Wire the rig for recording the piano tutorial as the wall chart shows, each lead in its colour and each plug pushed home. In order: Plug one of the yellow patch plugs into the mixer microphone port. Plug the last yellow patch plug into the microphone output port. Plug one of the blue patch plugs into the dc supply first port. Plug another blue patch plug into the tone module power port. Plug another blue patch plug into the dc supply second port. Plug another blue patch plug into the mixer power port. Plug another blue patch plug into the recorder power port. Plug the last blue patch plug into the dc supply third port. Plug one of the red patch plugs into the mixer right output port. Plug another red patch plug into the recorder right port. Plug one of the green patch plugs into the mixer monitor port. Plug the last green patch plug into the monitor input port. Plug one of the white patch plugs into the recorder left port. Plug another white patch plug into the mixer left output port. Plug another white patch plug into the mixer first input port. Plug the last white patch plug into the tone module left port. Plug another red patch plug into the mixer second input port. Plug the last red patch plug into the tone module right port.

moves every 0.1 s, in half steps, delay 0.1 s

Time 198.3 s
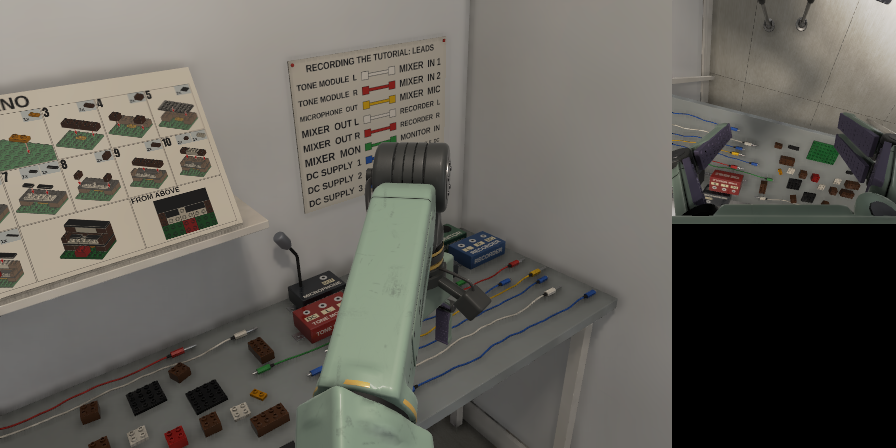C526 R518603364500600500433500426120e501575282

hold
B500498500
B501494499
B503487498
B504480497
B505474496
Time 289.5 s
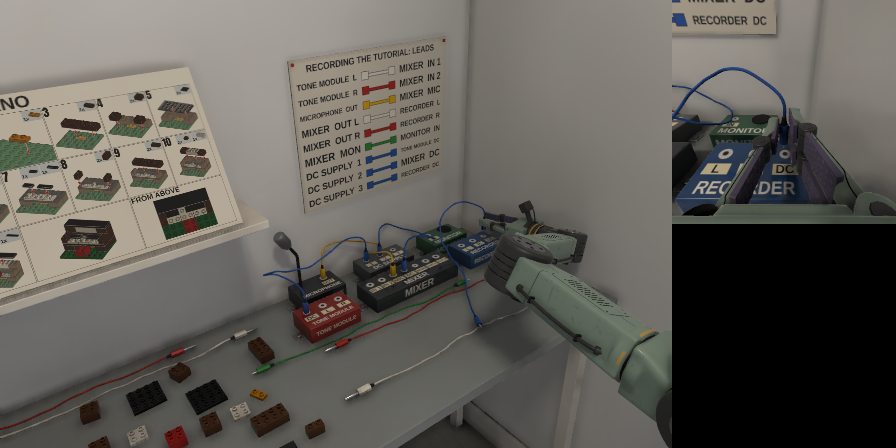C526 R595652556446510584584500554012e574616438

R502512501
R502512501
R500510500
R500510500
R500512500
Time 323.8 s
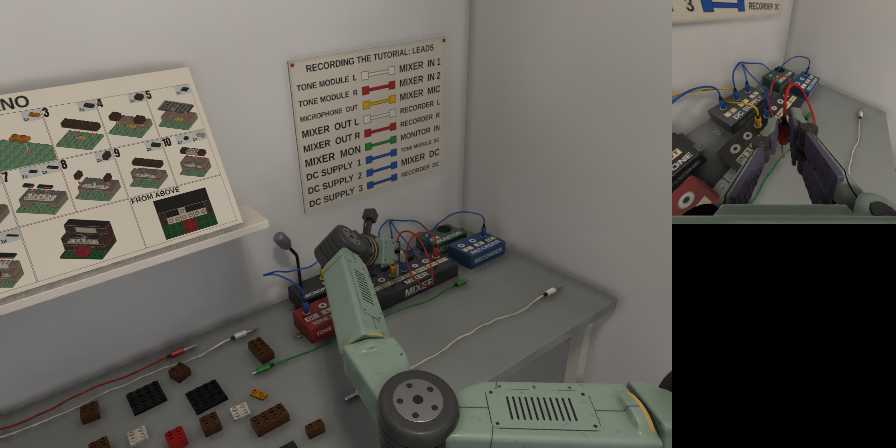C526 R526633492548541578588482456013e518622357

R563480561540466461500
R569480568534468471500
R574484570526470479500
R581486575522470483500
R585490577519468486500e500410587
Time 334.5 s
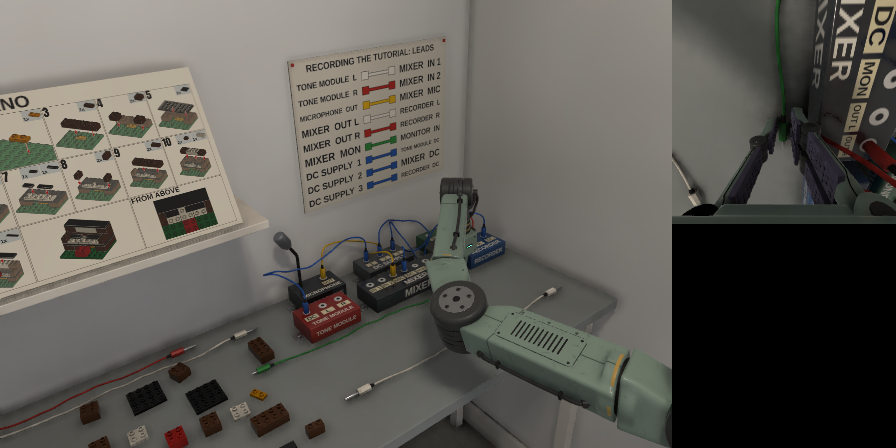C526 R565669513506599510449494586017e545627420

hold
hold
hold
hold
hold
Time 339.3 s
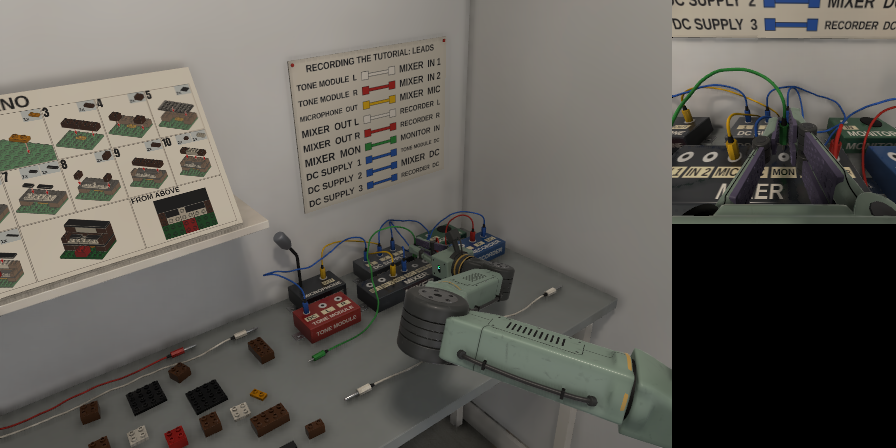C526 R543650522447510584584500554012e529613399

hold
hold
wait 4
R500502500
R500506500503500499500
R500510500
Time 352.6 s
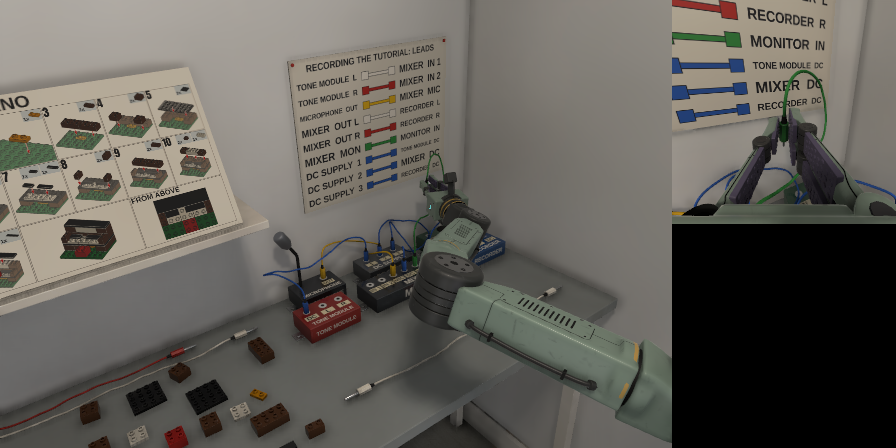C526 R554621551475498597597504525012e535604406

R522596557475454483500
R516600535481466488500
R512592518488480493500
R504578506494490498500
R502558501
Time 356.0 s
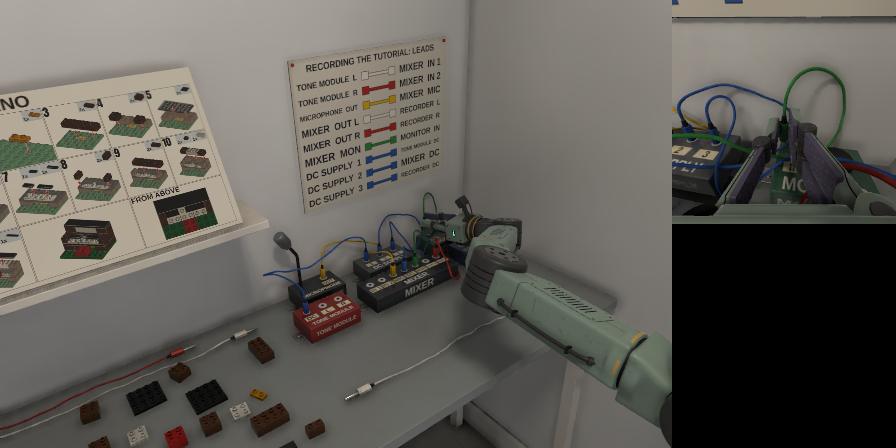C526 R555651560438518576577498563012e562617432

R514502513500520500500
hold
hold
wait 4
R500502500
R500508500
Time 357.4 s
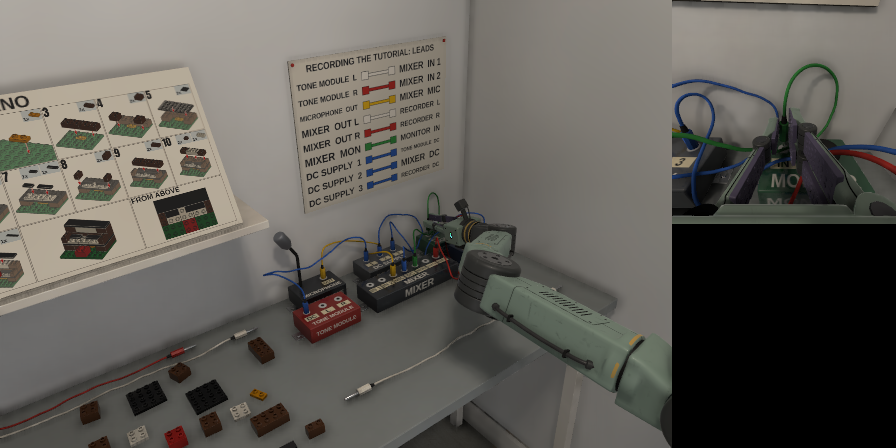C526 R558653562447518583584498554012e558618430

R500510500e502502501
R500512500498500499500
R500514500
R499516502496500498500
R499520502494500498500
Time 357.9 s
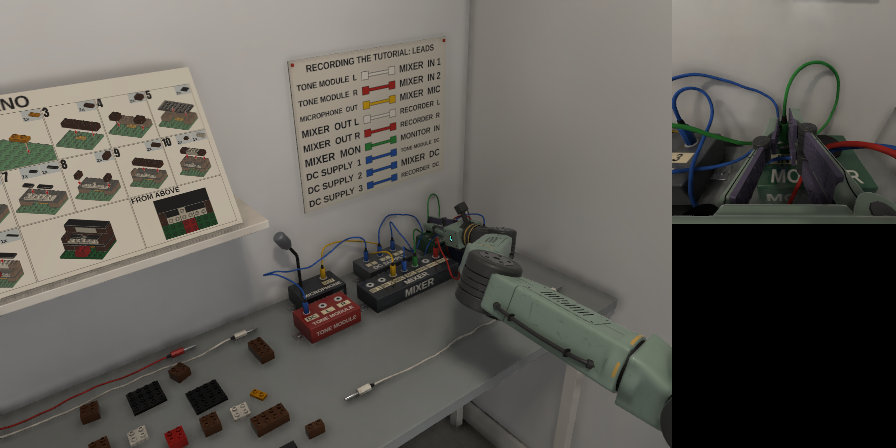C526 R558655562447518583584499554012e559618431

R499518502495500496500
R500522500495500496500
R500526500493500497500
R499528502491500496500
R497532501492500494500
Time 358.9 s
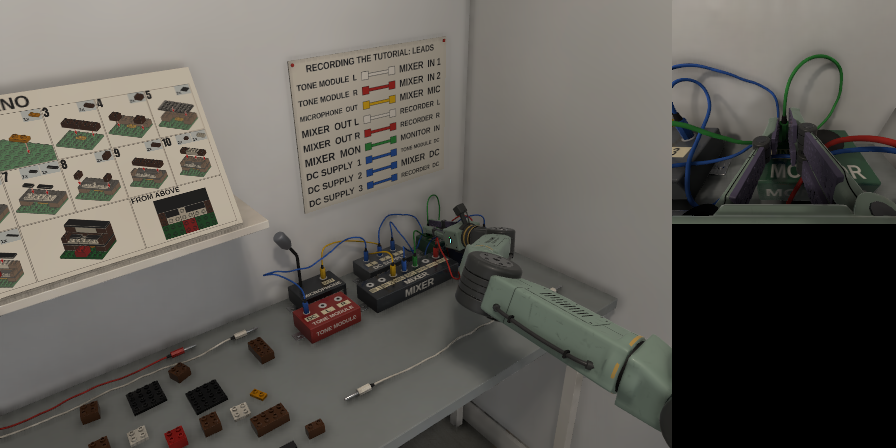C526 R558657562448522582584498554011e559618431

R499500502499500502500
hold
R500502500499500502510
R500502500498500499509
R500502500498500499500
hold
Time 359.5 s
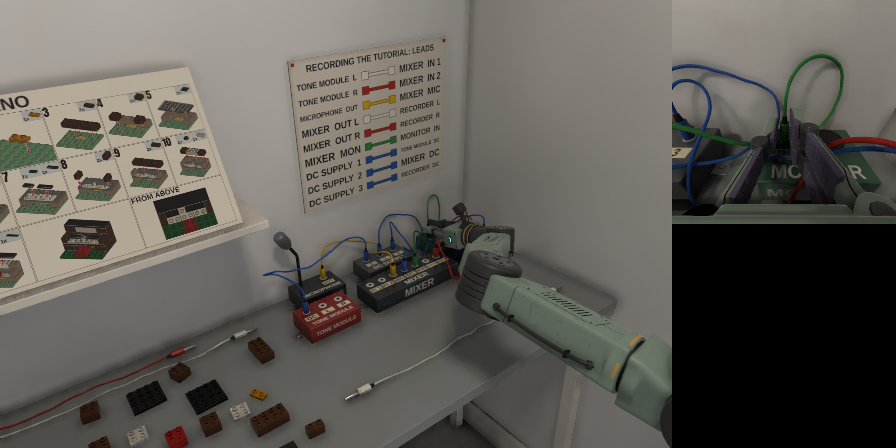C526 R558657562448523582584498554017e559618431

hold
R503500497
R506498492
R512490481
R519478471
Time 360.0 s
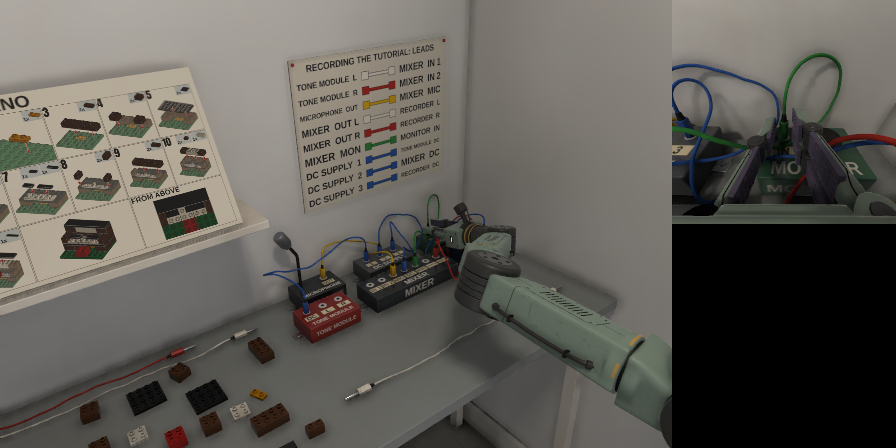C526 R559657561448523582584499554021e558618430

R524458463
R526442459
R531424452499498497500e480442476
R537412448498498495500e484434476
R544414442495496485500e487434475
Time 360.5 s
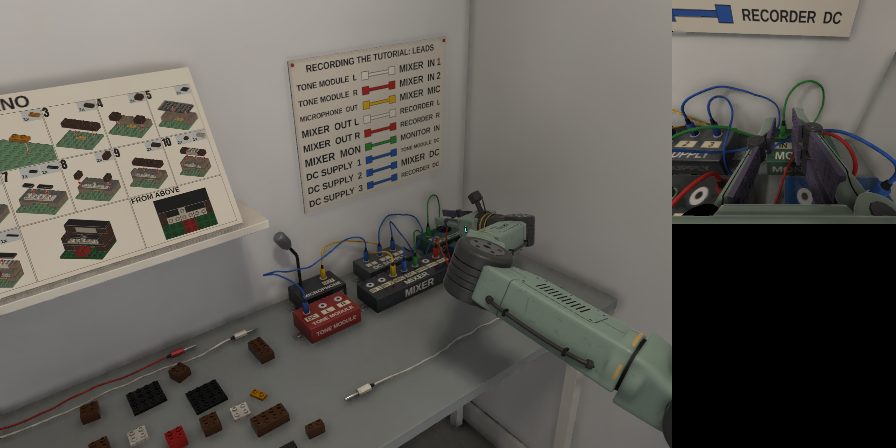C526 R566643550448524582584498554021e552608425

R550432439491492475500
R564454429487488460500
R575474421482486449500
R578490418483482443500e497488492
R574502423482480445500
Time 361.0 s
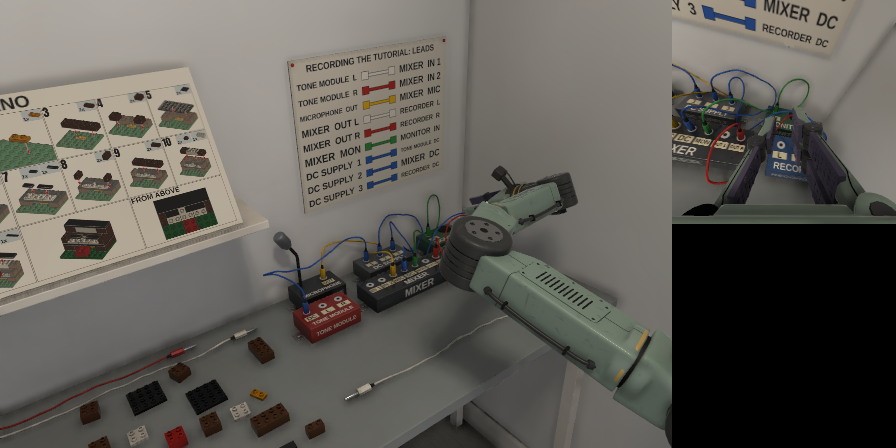C526 R582630531454548574576478562021e549597420

R566516430481474447500
R562524435479466446500
R554528445480458450500
R546528452478454454500e527522529
R540530456478450454500e526522526
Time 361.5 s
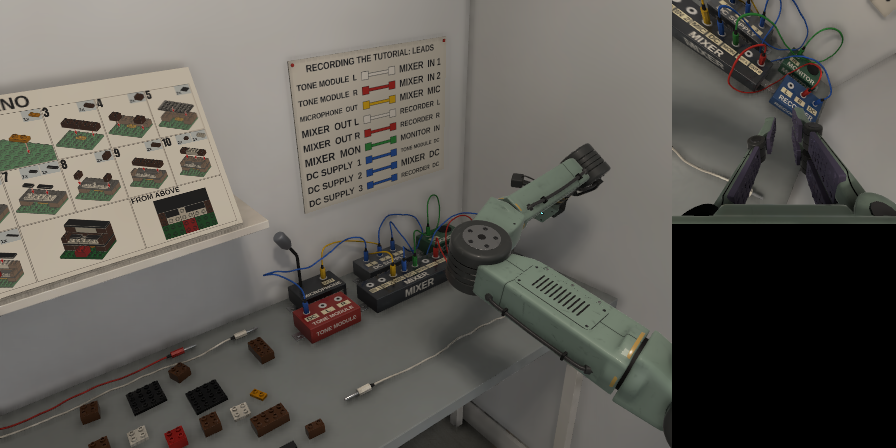C526 R598635514465578552540462583021e551600422

R540534456478446454500e523520523
R539536458477446456500e516508513
R536536461480450459500e505504504
R538538462479450457500e496506498
R537542464479450457500e492522499
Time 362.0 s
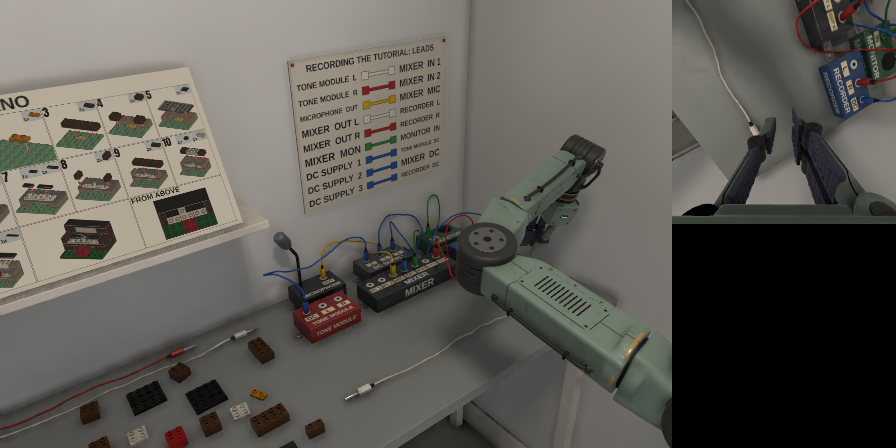C526 R608643503483596523484474595021e556604427

R531546468482456460500e484538496
R526548474485464468500
R517548481490476478500
R511550489495486487500
R504544495
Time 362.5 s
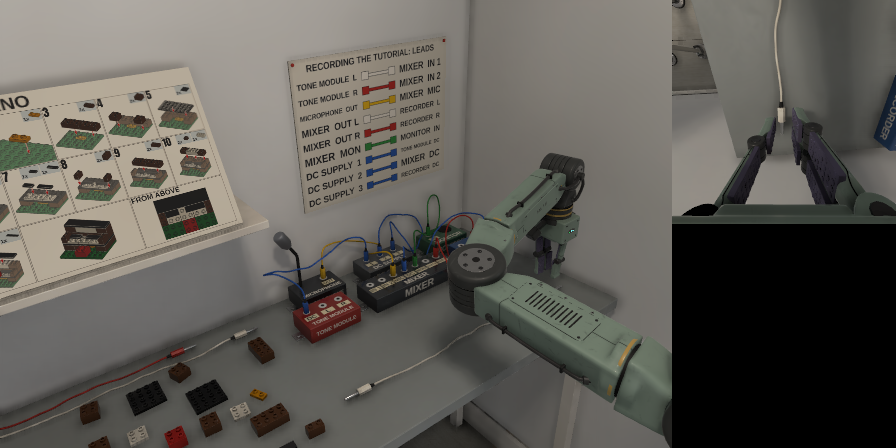C526 R615656496506600508449496586021e552613426

R501530498
R500514500498500499500
hold
R500500500500500500500
R500500500
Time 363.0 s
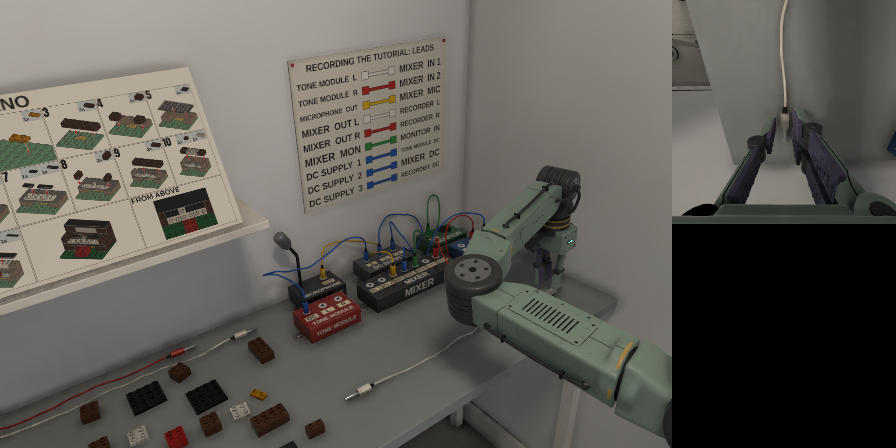C526 R615661496507599507448498585021e552618425

hold
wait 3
R499510502
R499524502
R497536503503502499500
R497540501
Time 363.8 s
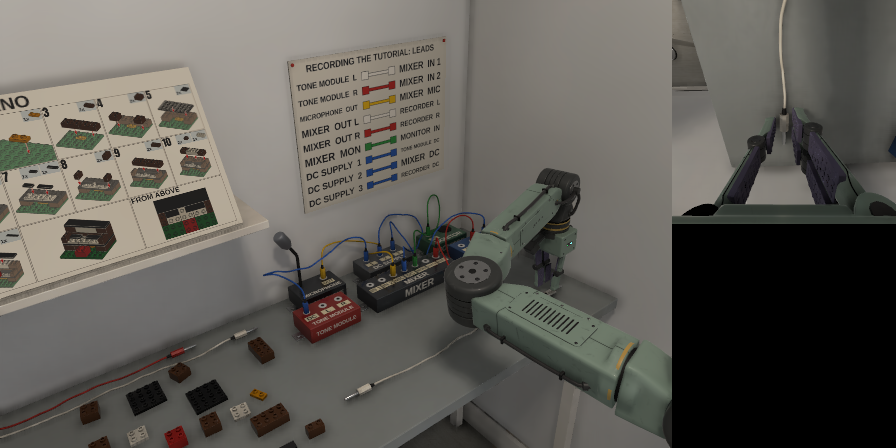C526 R615663496507599508448497585021e551619425

R497530501e495512496
R500520500500500500487e496502500
hold
hold
hold
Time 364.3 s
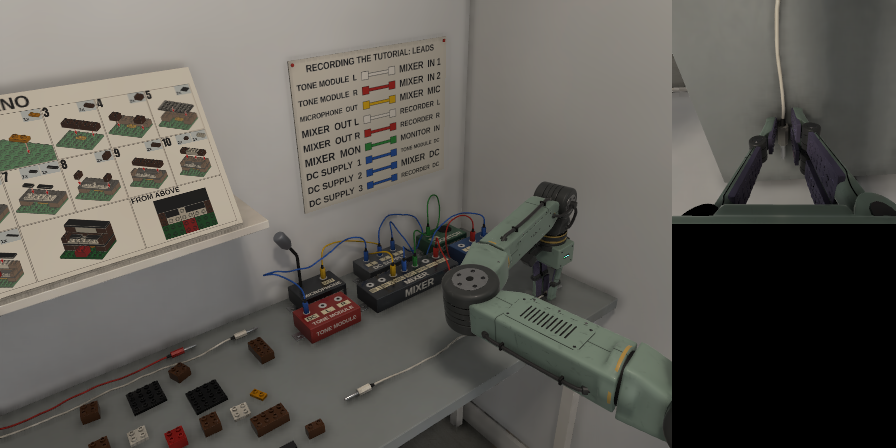C526 R615670496507599509449496586015e550622424

hold
hold
hold
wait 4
R500496500
R500490500
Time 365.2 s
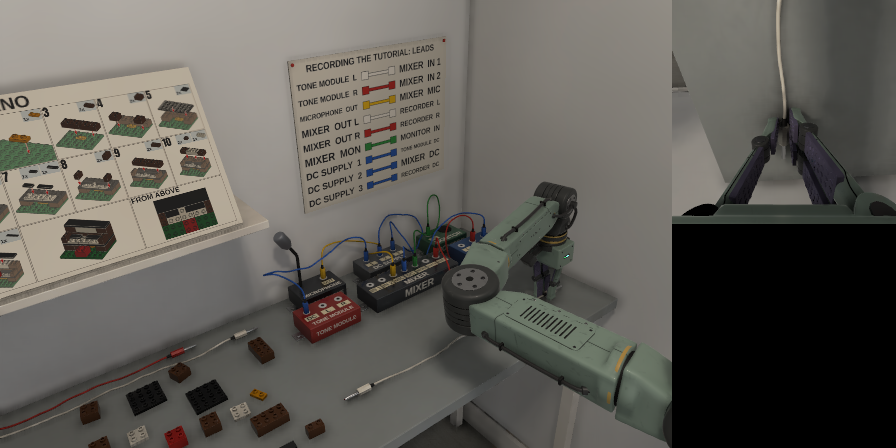C526 R615670496507599509448496586013e550622424

R500470500
R500448500
R498428504501502503500
R499418508504504506500e512450507
R493420521511512515500e519438510
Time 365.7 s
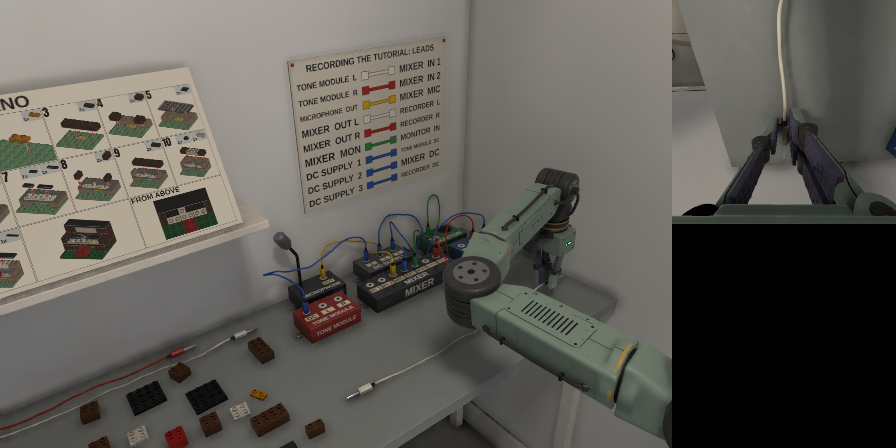C526 R615660497507599509449496586013e551617425

R486430533515520526500
R481448546522530535500
R477464555528534542500
R474472563532538548500
R471474564535542552500e509458495
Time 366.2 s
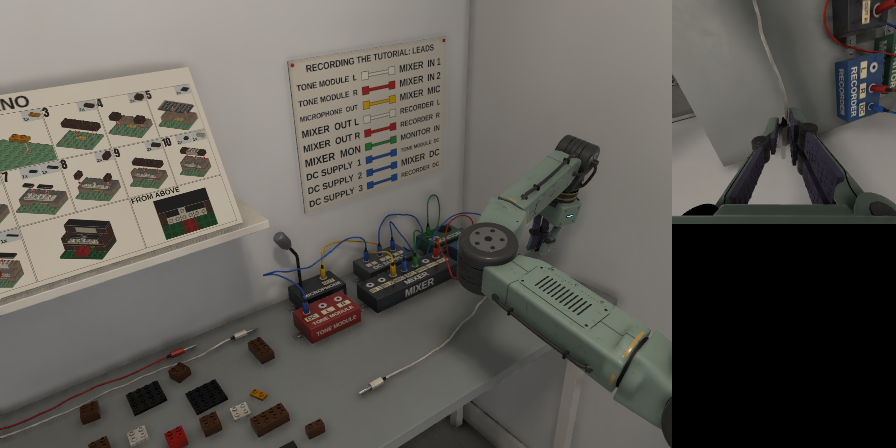C526 R611643506486596525471472592013e557603428

R468476560534542549500e500462489
R463476556532540548500
R457478556528538553500
R451478553522534557500
R450480551514530560500
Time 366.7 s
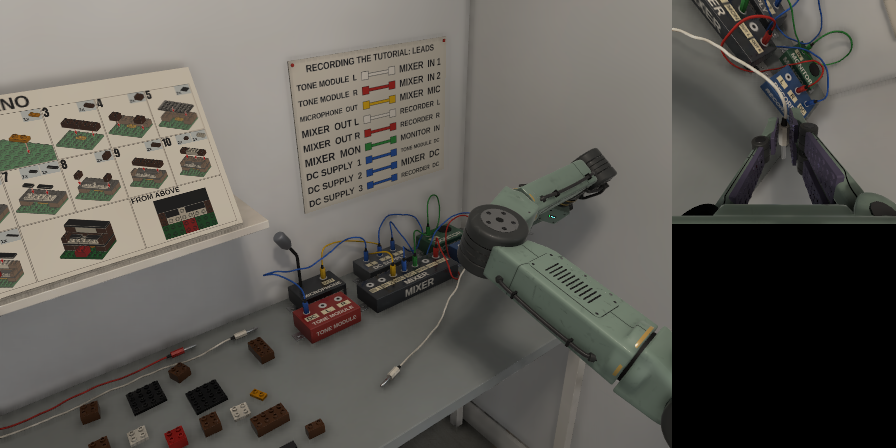C526 R602637522463572559523446581013e557595425

R449482548509524560500e505486498
R447484549508522564500e505502504
R447488549507522566500
R446494547504522567500
R449498544504520562500e493518501
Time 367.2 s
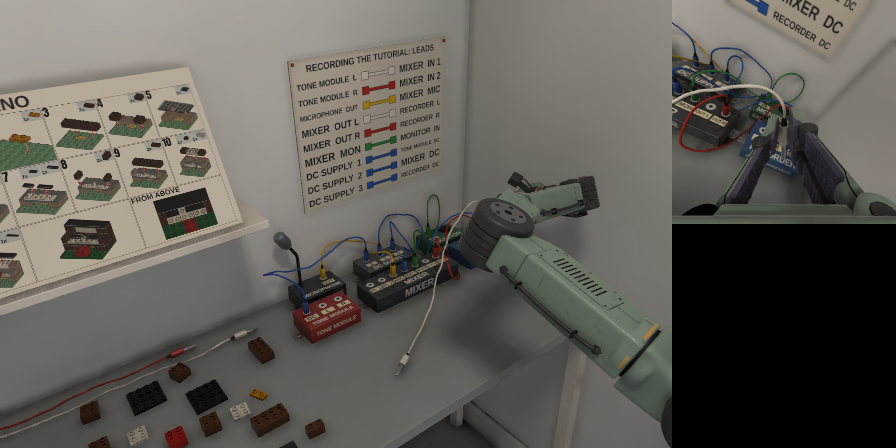C526 R588632535446539575567465566013e559592425

R456512538503518554500e488532503
R463530530505514545500
R477544519505510530500
R488556508501506518500
R497554503
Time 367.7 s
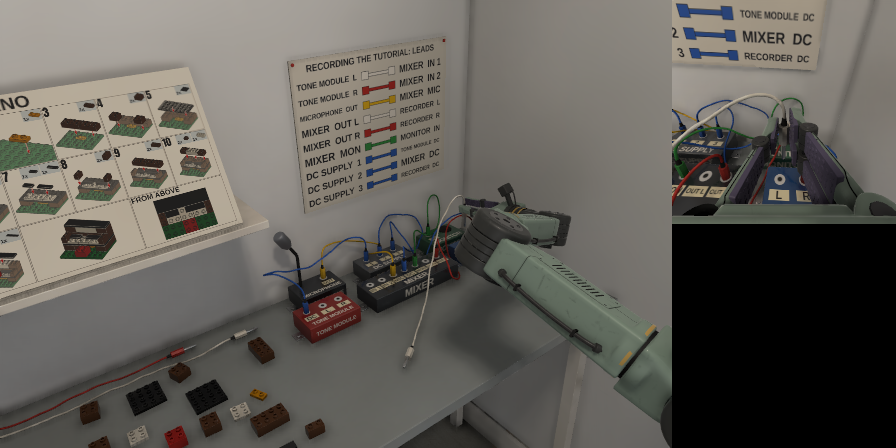C526 R578636544446512583584497555013e558598427

R500546500
R501530498
R499518497
hold
hold
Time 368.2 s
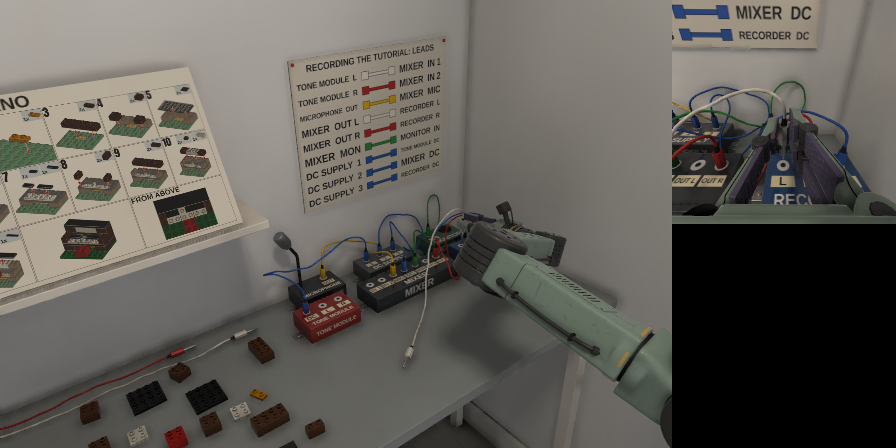C526 R578646545446510584584500554013e558604428

hold
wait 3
R500502500
R500506500503500499500
R500512500504500500500
R500514500
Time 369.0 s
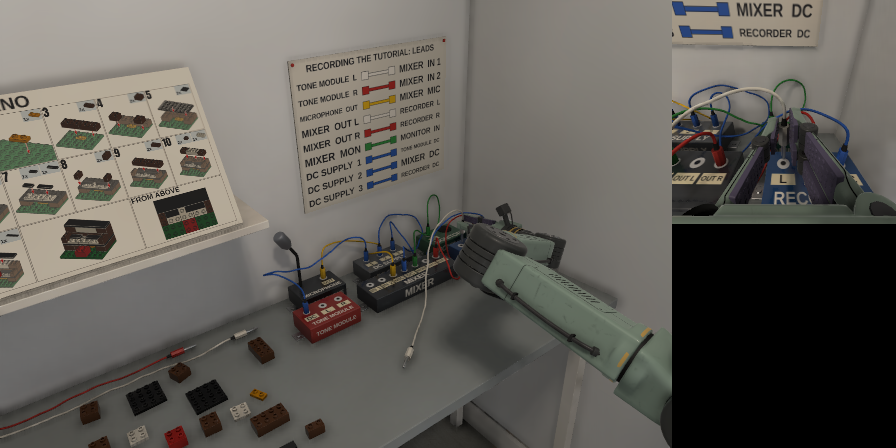C526 R577647544447510584584499554013e558604429

R500510500
R500508500
R500510500
R500512500
R500510500e502500501
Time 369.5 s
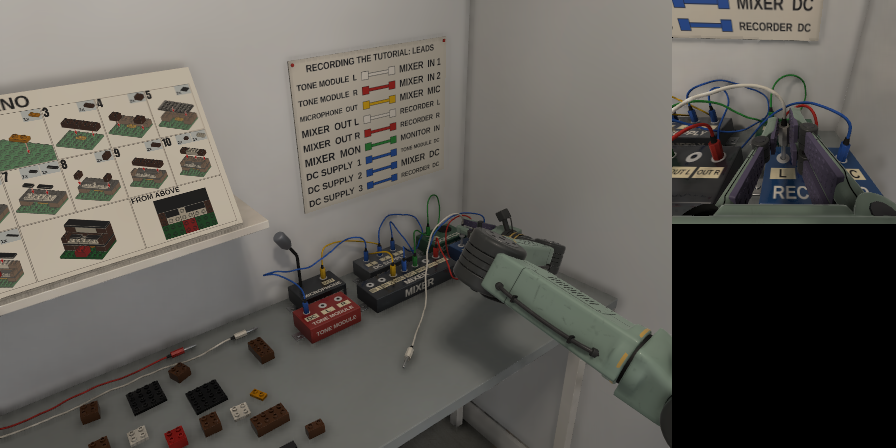C526 R577650544446509584584499554013e558607429

R500510500e502500501
R500510500e502500501
R500512500
R500512500
R500514500
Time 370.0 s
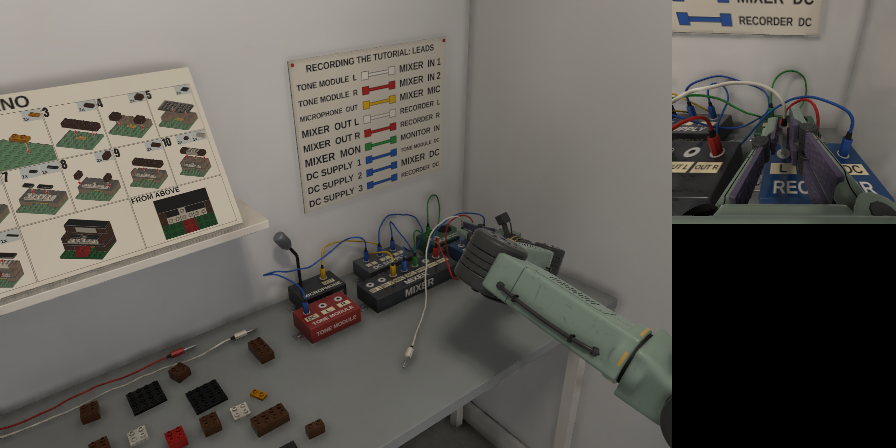C526 R577652544446509584584499554013e559607430

R500516500
R500516500
R500514500
R500518500
R499522502
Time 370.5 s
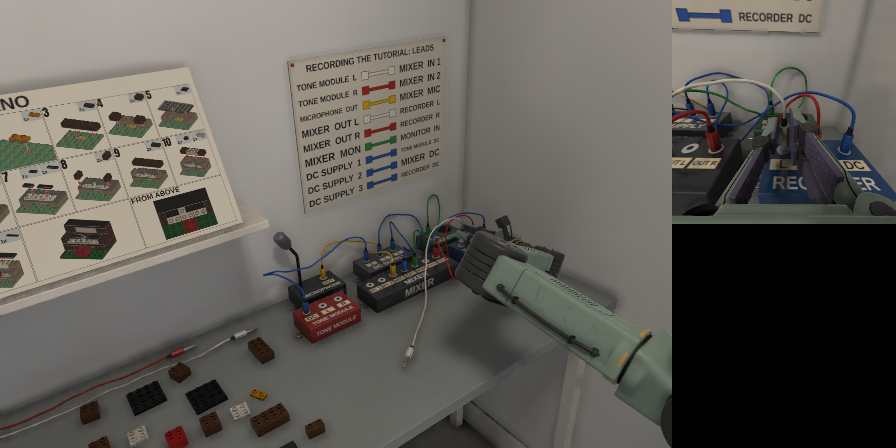C526 R577654544446508584584499554013e559609430

R499526502495502496500
R497526501
R498528499493500495500
R500524500
R500522500494500498500
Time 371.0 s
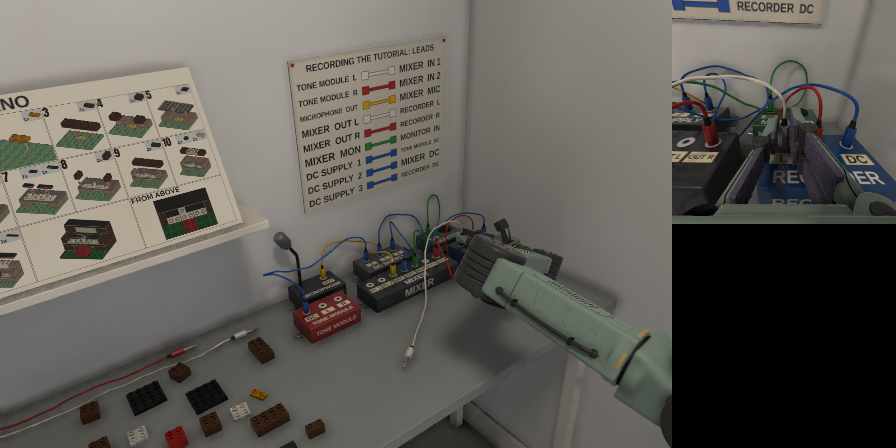C526 R577657545447510584584498554013e559610430

R500524500493500497500
R500526500
hold
R499504502500500500500
R500504500496500498500
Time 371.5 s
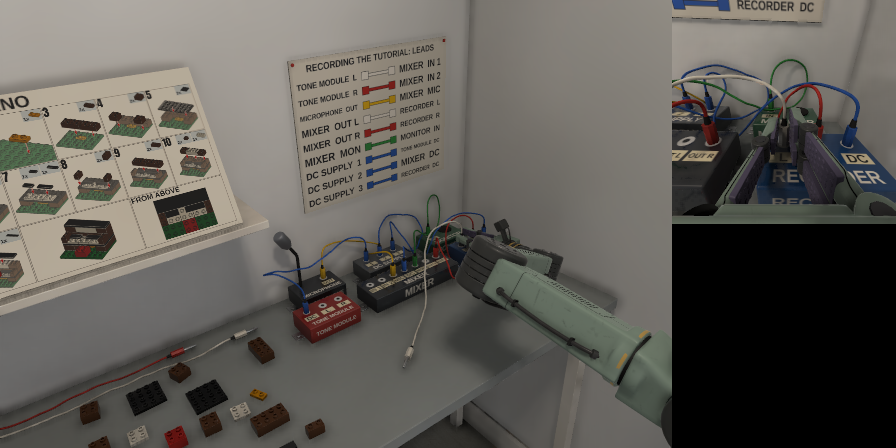C526 R577657545447510584584498554013e559611430

hold
hold
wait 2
R501502498
R501500498496500498510
R501500498496500498507
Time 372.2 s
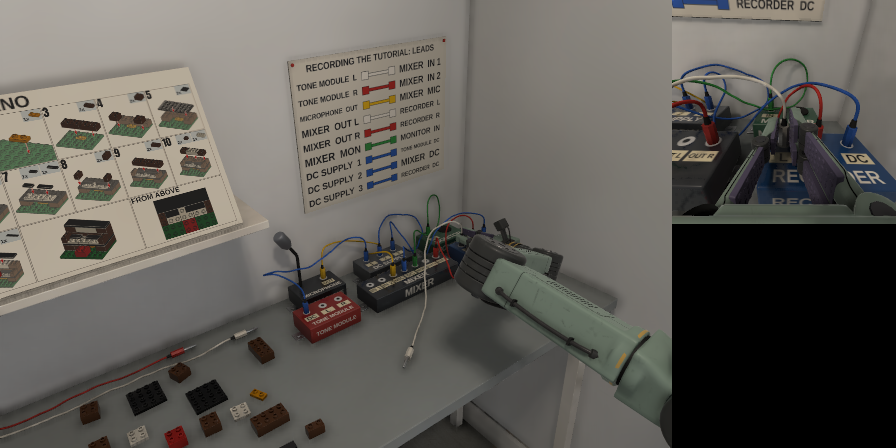C526 R577657545447511584584498554013e559611430

hold
hold
R503500499
R504498495
R507494488
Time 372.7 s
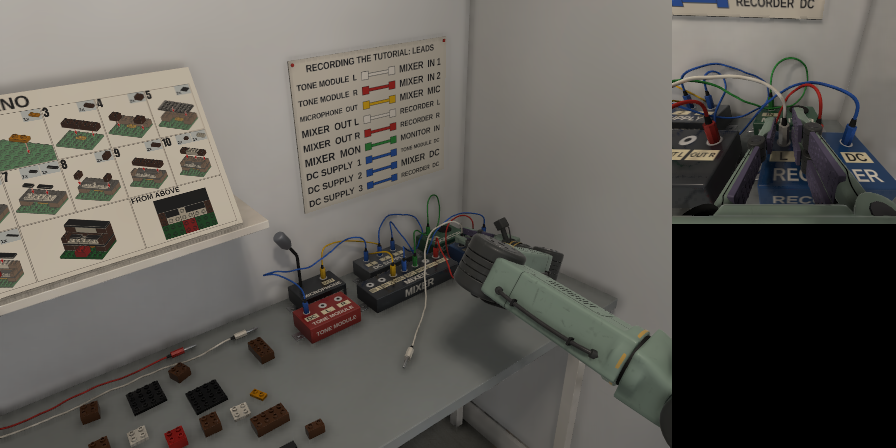C526 R578657544447512584584498554020e559610430

R515482476
R521468465
R527446457
R529426451502502501500
R528414449503506499500e481434468
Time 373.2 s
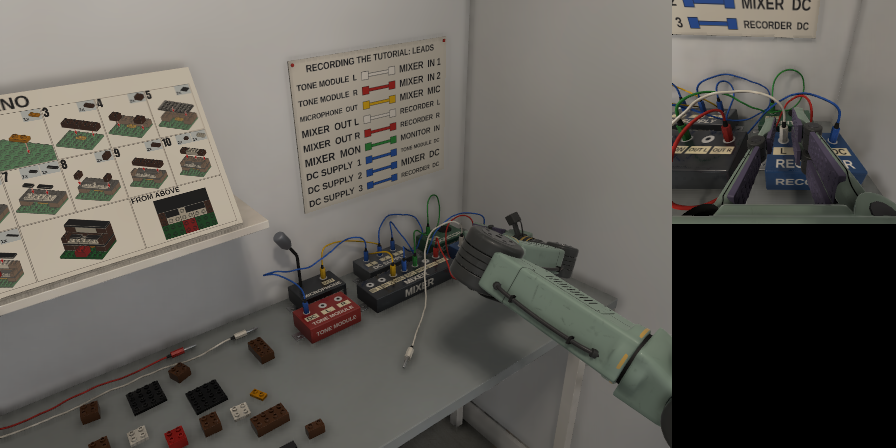C526 R583649536447512584585498553020e556605427

R521416446502510496500e471434455
R510430441502520494500e439462433
R496450438503532493500e416486410
R482472434505544489500e392510376
R478480428506554485500e386532348
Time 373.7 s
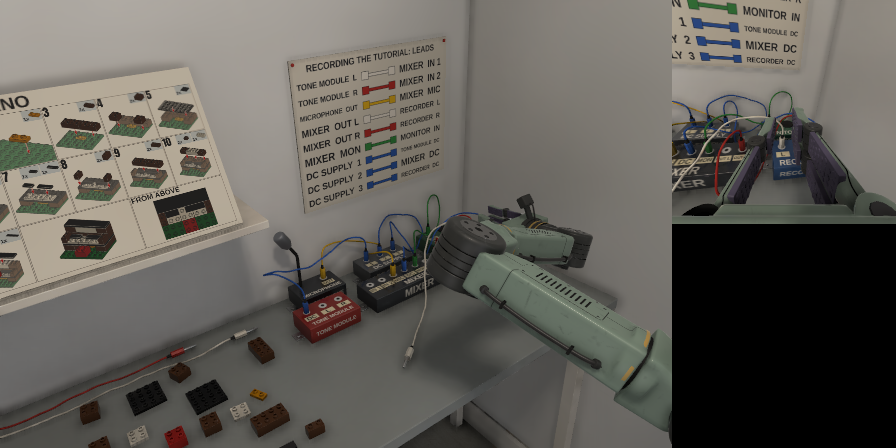C526 R586631521464513593593493537020e544593413

R474486422509558484500e397540328
R473486419508560486500e420542323
R471492420503558488500
R468494421495552491500
R464498422485544500500
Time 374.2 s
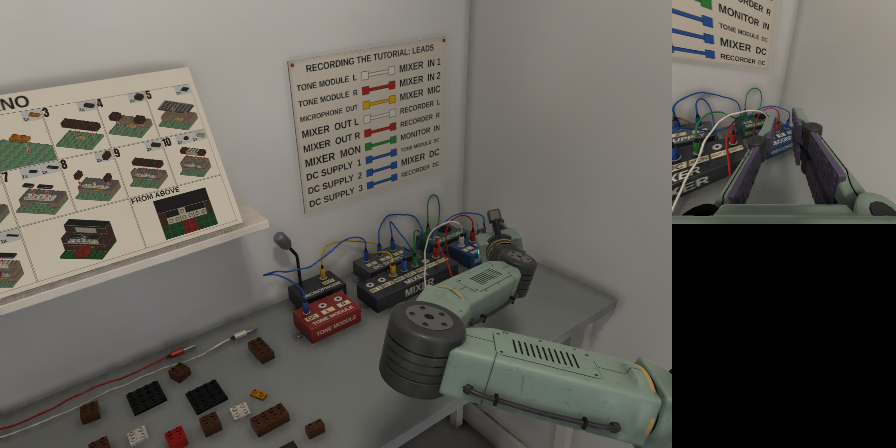C526 R579628501514511598597480488020e521601371

R462502425477538508500
R456508429469534513500
R453512432464530518500
R447516434461524520500e553390468
R444520437456520523500e552406485
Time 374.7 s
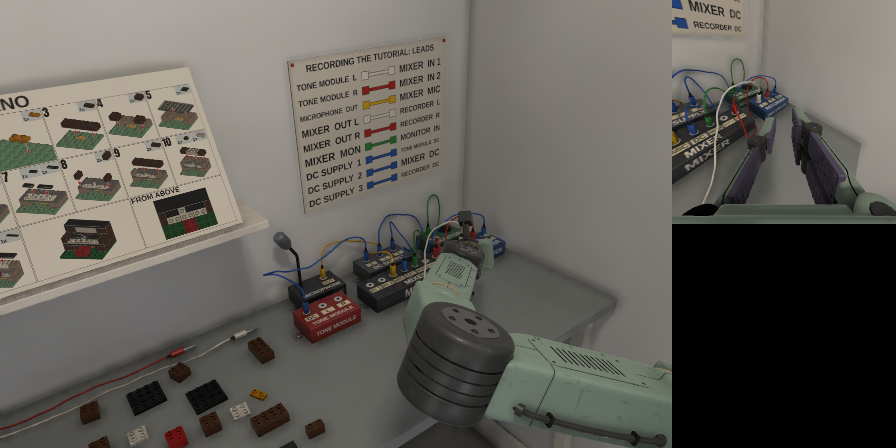C526 R568629482540536584592483464020e525584346

R441524440451516525500e538436497
R437528443445512527500e519468506
R435532449444508531500e504488521
R431534453441504532500e499492539
R431536458443502532500e499494554
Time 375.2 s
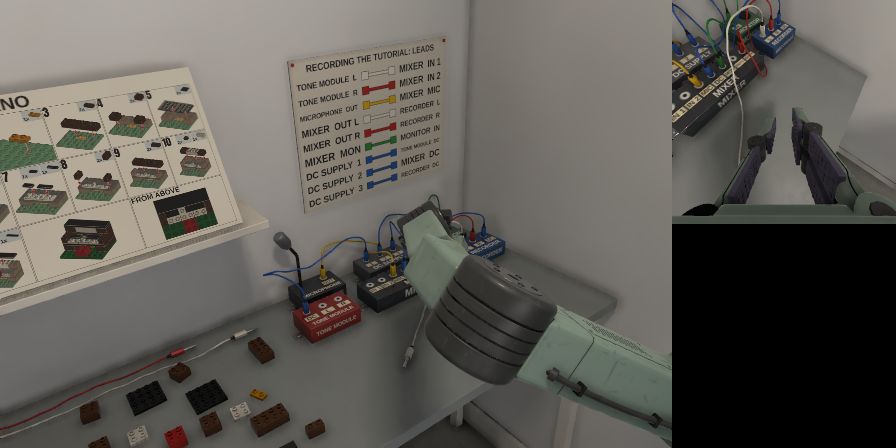C526 R553637467535577553590487459020e533571345

R431538462443502532500e496502566
R432540467444502531500e490516576
R429542468441502532500e486530585
R436546471448502530500e484538578
R445552475456502527500e484546569
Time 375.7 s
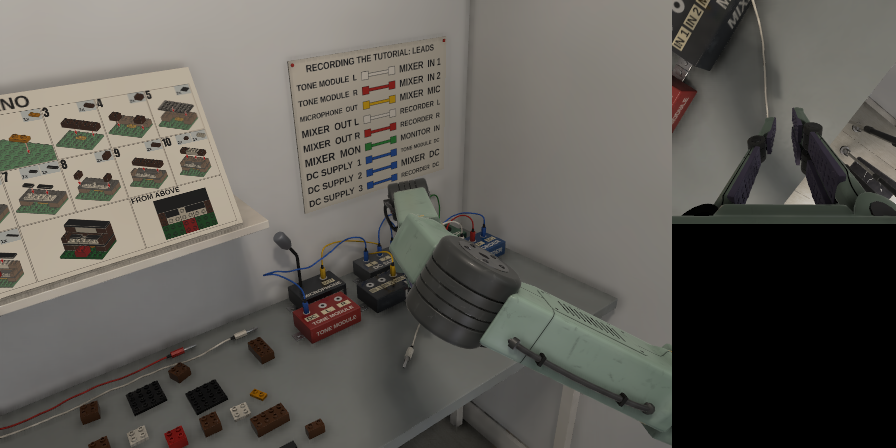C526 R535647458512599507592492462020e530574361

R461554484471500518500e482552549
R478554491482500512500e480554531
R489542495e485542515
R498528499497500503500e489530506
hold
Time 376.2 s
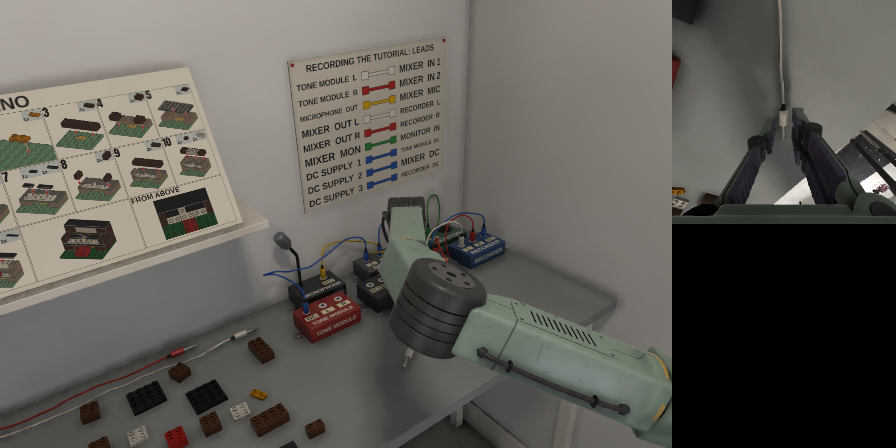C526 R528659454500599488593495463020e526586372

R500504500
hold
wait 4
R500506500
R500514500
R501526498502502501500
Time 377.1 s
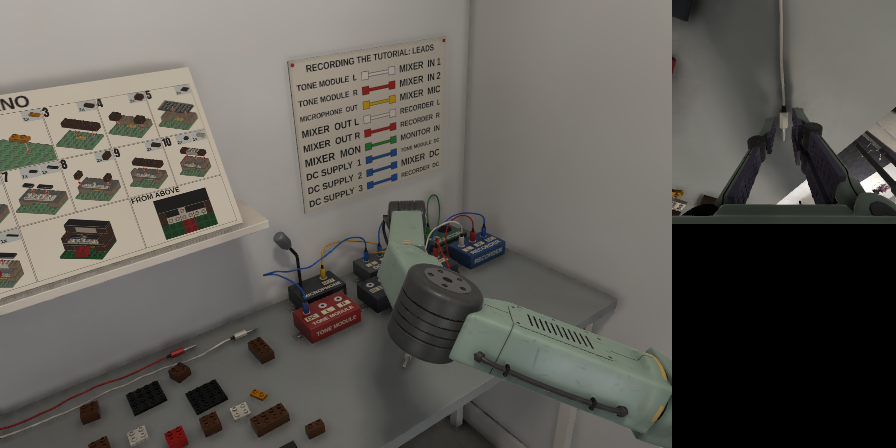C526 R528661454500599488593496463020e525589372

R502532501
R502534501
R502532501
R500522500
R500510500502502501487
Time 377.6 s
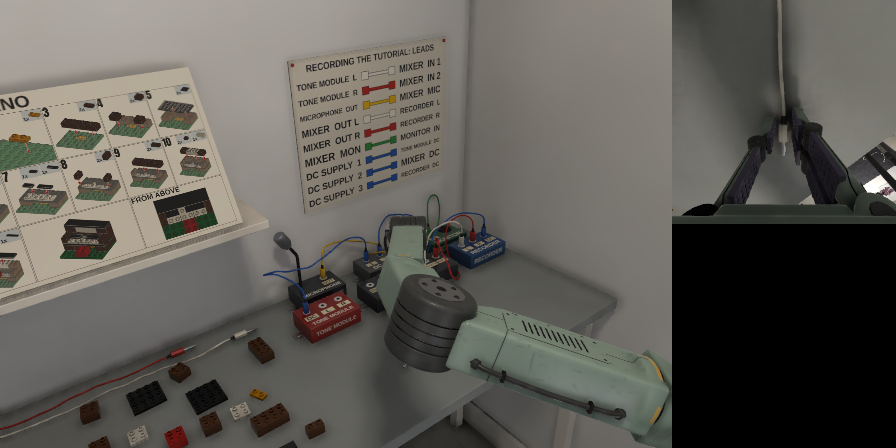C526 R528669454499599488592496462020e524592372

hold
R500502500
hold
hold
hold
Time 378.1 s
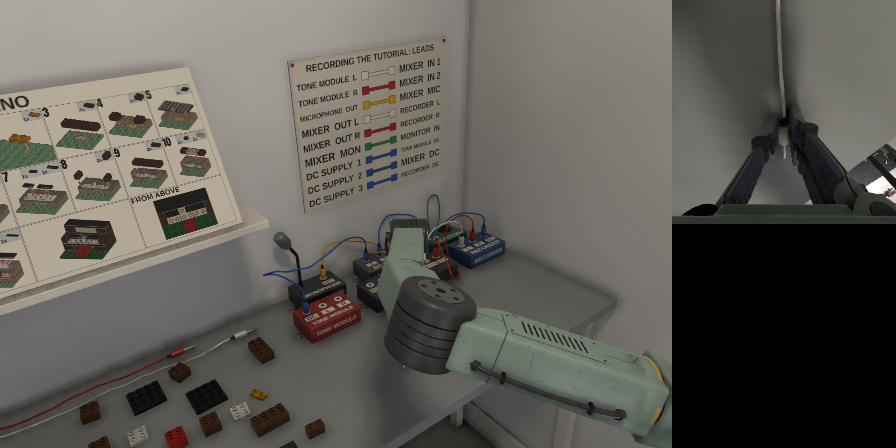C526 R528670454499599489592497461014e523593372

hold
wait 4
R500496500
R500488500
R500466500
R500442500e502492494
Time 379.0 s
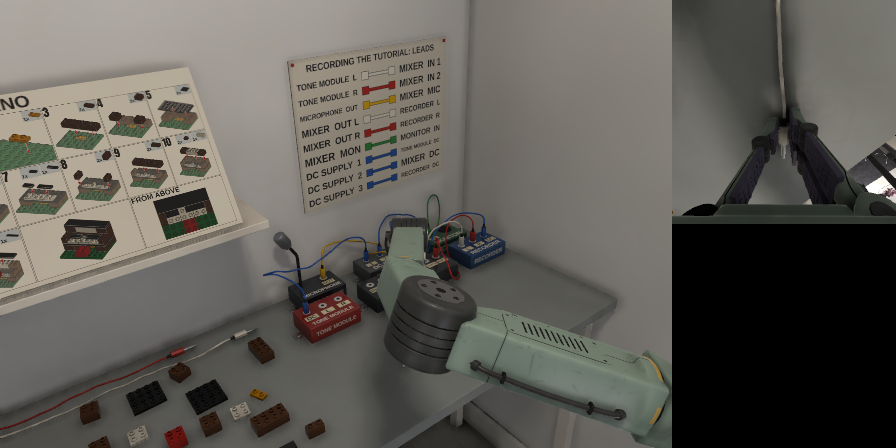C526 R528669454499599489592497461013e524592372

R501424503502498496500e498500488
R502422505506494492500
R505424513514490482500
R507436518523484471500
R511456526533478458500
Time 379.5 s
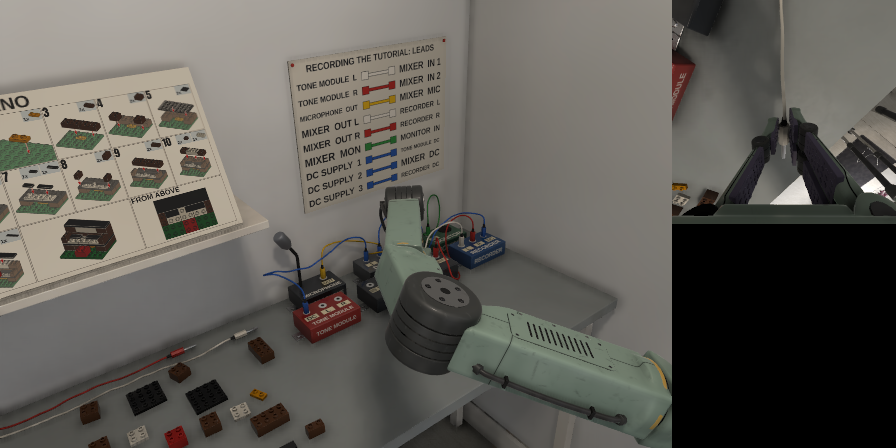C526 R529651456505600495593493465013e524590369

R512470533539474449500
R513478536542472446500
R513478536544472447500
R512478533543472449500
R512476533541472448500
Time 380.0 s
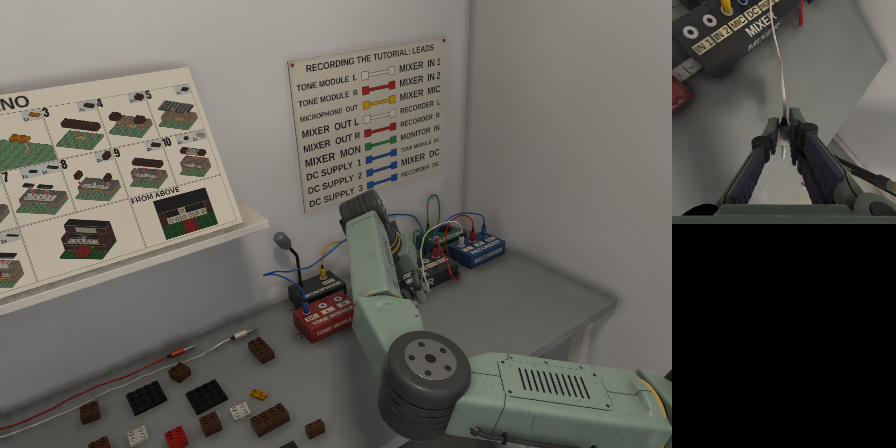C526 R532642464543585532590463478013e519605356

R513478536542472446500
R513478536544472447500
R511476535544470447500
R509476534545470445500
R509478534544472447500
